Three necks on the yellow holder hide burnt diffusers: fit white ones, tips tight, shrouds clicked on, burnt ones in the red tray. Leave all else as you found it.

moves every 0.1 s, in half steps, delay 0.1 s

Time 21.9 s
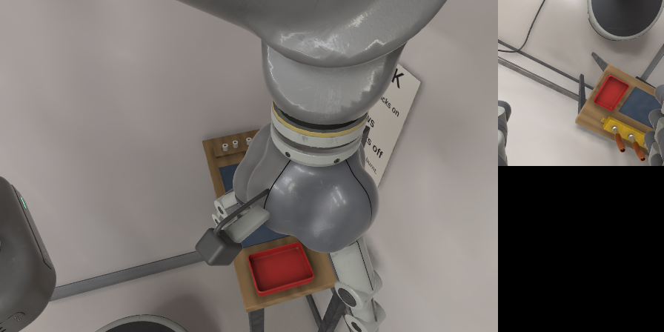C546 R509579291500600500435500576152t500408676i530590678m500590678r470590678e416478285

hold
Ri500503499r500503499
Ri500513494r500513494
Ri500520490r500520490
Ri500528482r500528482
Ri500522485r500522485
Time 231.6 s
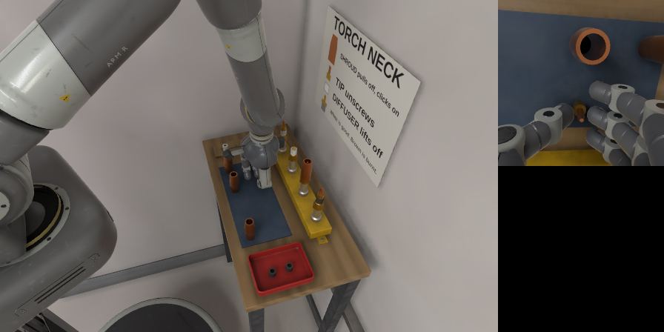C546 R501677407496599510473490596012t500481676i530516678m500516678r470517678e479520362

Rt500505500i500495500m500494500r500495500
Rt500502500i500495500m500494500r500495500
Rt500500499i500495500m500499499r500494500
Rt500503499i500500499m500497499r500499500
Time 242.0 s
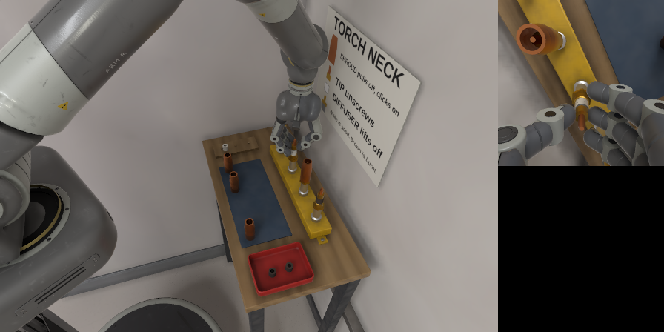C546 R526651414500600499405500532011t500483675i530514677m500517678r470514677e481517355

R498500499500612500500i500497499r500497499
R497498501500610500500e470490536
R499498502498610499500
R499498502498614499500m500493498
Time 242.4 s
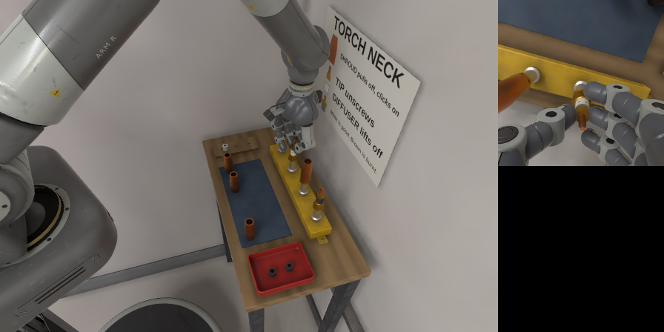C546 R526651414499600500462500593011t500483675i530511676m500517678r470511676e476515361

R499498502500616500500
R499500502500616500500
R499500502498614499500
R499498502498616499500
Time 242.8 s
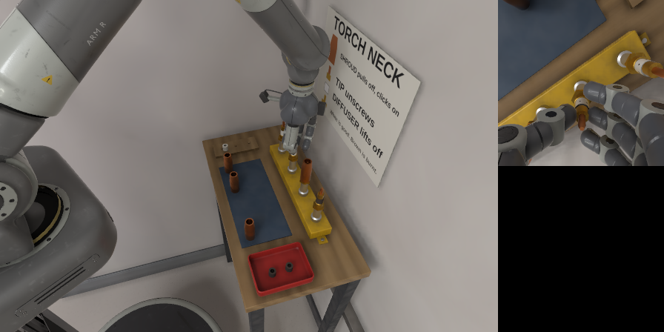C546 R526651414499600500549501587011t500483675i530511676m500517678r470511676e470515369

R501500503499616497500
R502500501498616499500
R502498501500614500500
R502500501498616499500
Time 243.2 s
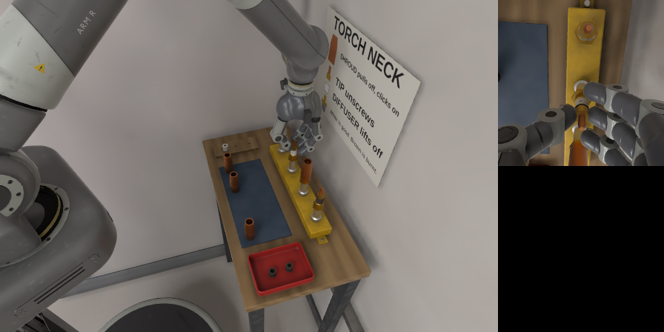C546 R526651414499600499599501516011t500483675i530511676m500517678r470511676e463516376

R502500501498616499500
R502500501499614497500
R501500498499614497500
R501500498500616500500
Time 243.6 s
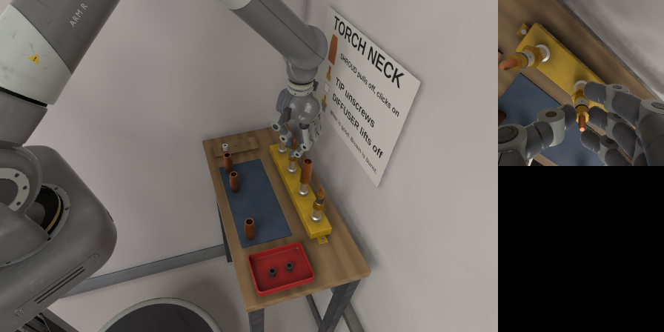C546 R526651415500600500575500434011t500483675i530511676m500517678r470511676e456519384

R501500498500616500500
R501500498498616499500
R501500498498616499500
R501500498498616499500
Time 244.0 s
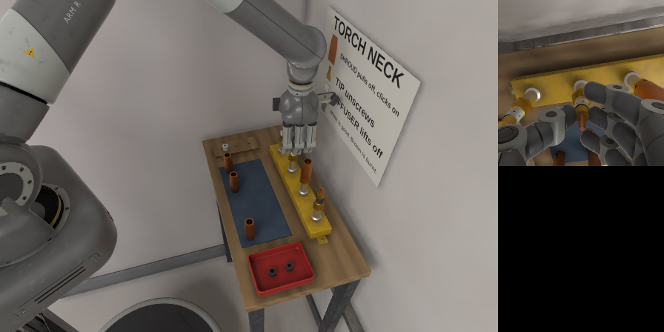C546 R526651415499600500506500400011t500483675i530511676m500517678r470511676e449524392

R499500497500614500500
R499500497500612500500
R499500497498600499500
R498500499498558499500
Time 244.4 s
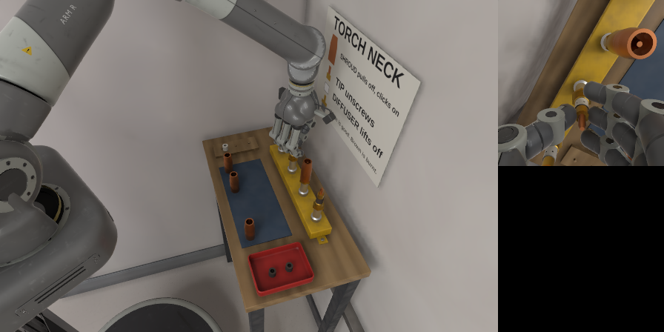C546 R526651414499600500420499440011t500483675i530511676m500517678r470511676e443531399

R498500499500518500500
hold
hold
Rt500505498m500495498
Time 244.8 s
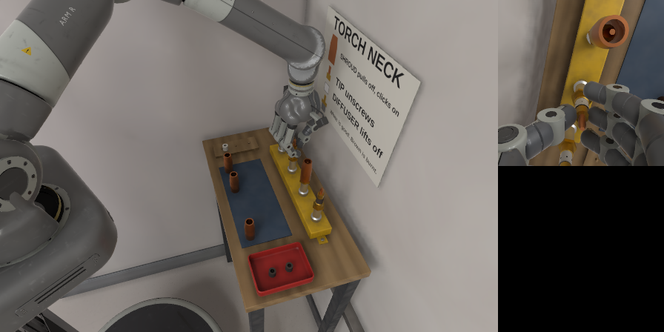C546 R526651414499600500411499454011t500483675i530511676m500517678r470511676e441534401

R498500499500490500500t500501500m500498500
R498500499500450500500t500499500i500501500m500501500r500501500
R498500499500408500500t500498500i500503500m500502500r500503500
R498500499500390500500t500497500i500504500m500504500r500504500
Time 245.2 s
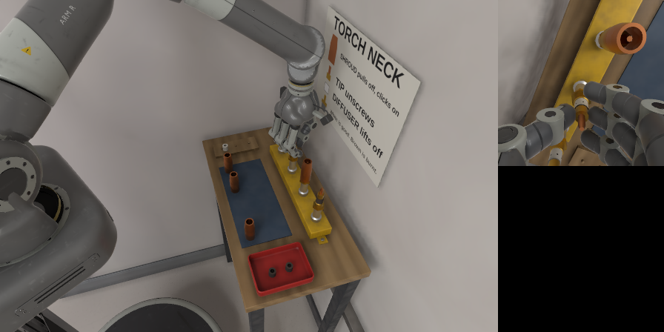C546 R526651414500600499420499440012t500482675i530511676m500517678r470511676e442532400

R500498500502386501500t500496500i500506501m500505500r500506501
R500498500502384501500t500495500i500507501r500507501
R501498498500384500500i500507501m500502500r500507501
R500500500500384500500i500505501r500505501
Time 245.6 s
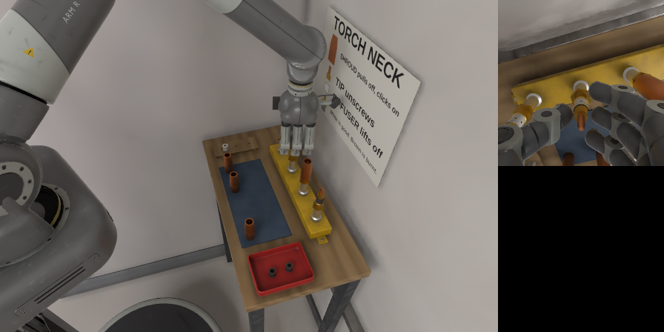C546 R526651414500600500506500400022t500477676i530518677m500522678r470518677e449524393

R499500502502384501500i500503501r500503501
R500498500502384501500i500502501
R501498498500384500500
R501500498500384500500r500501500
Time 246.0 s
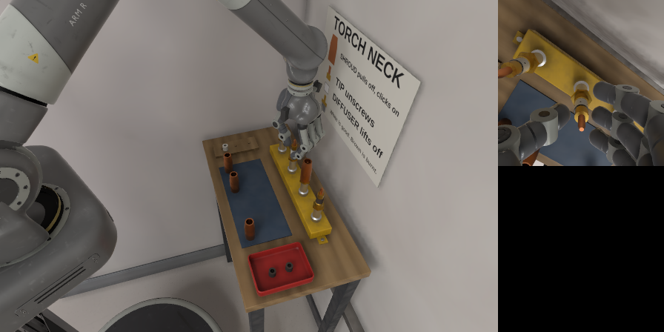C546 R526651414500600500582500442024t500476676i530522678m500523678r470522678e456519385

R500500500499384502500
R500500500499386502500
R500498500502386501500
R500498500502384501500
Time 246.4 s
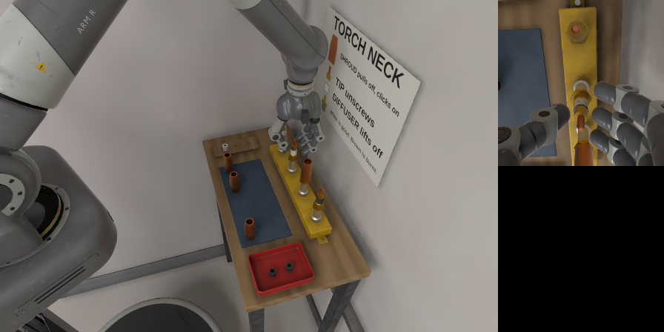C546 R526651414500600499596500528024t500475676i530522678m500523678r470522678e463516377

R500500500499384502500
R500500500499386502500
R500500500502386501500
R501500498502384501500
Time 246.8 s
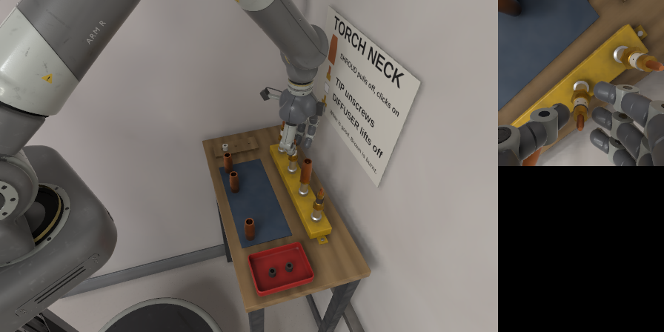C546 R526651415500600499538501592024t500475676i530522678m500523678r470523678e469515369

R501500498500384500500
R500500500500388500500e521504475
R499500502499390502500t500502500i500497500m500497500r500498500
R498500499499390502500t500504500i500495500m500494500r500490500
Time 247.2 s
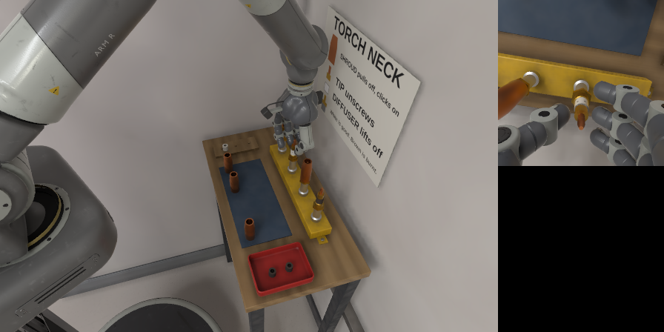C546 R526651414500600499453501588024t500475676i530522678m500522678r470523678e475515362

R501500498502390501500i500495500
R500500500502390501500t500504500i500495500m500494500r500495500
R500500500500390500500t500504500i500495500m500495500r500497500
R500500500500418500500t500504500m500499499
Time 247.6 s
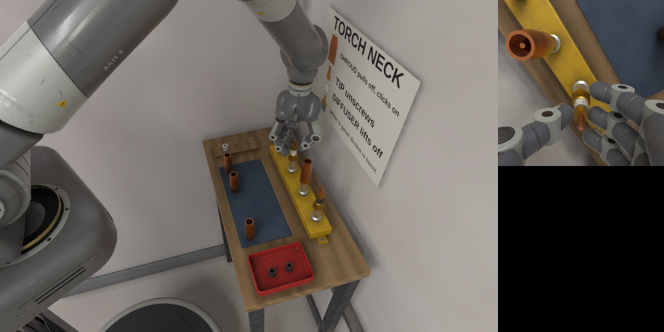C546 R526651414500600500402500522014t500479676i530517678m500517679r470514678e480517356

R500500500500464500500t500504500i500497500
R501500498500520500500t500501500i500499500m500497499
R500500500500572500500t500504498i500498499m500494498r500498499
R497500501500600500500t500507497i500497498m500491498r500496498
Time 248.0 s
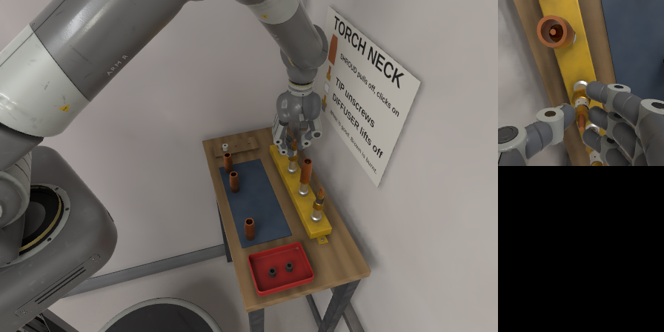C546 R526651414500600500400500503013t500482676i530514678m500518678r470513678e482517354

R499500502500608500500t500508496i500496498
R500500500500610500500r500497499
R500500500500610500500t500508497
R499500502498612499500
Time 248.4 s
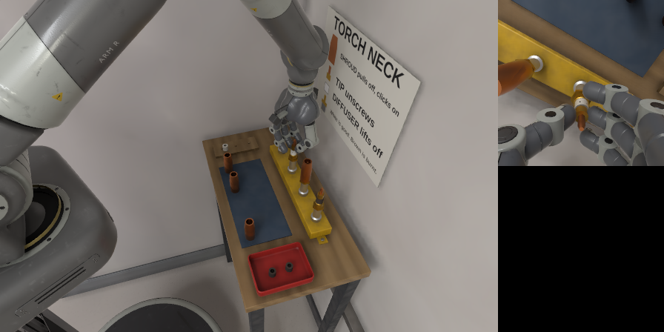C546 R526651414499600500442500581010t500483675i530510676m500516679r470510676e478516359

R499500502498614499500m500492497r500499500
R500500500498614499500
R500500500500616500500
R500500500500616500500
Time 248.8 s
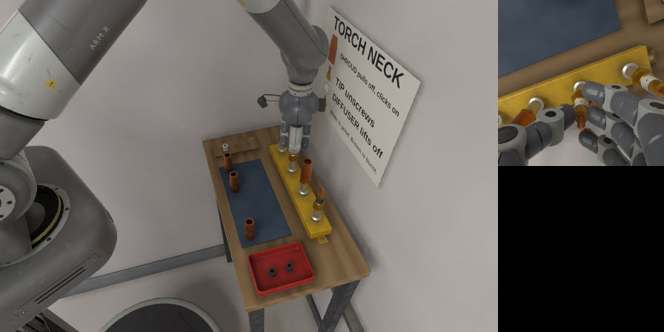C546 R526651414499600499515501599010t500483675i530510676m500516679r470509676e472515366

R500500500498616499500
R500500500498616499500
R500500500498616499500
R500500500498616499500e465510542
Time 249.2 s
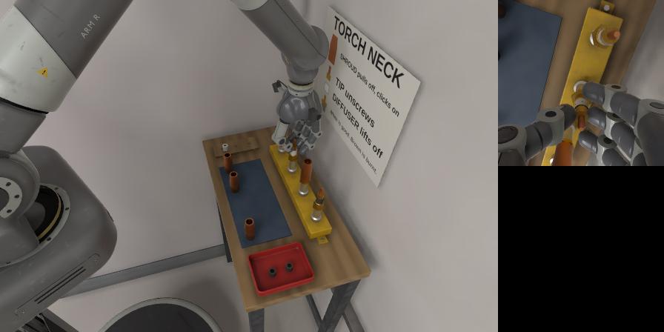C546 R526651414499600500592501540010t500483675i530510676m500516678r470509676e466515373

R500500500498616499500
R500500500499614497500
R501500498501614498500
R501500498500616500500
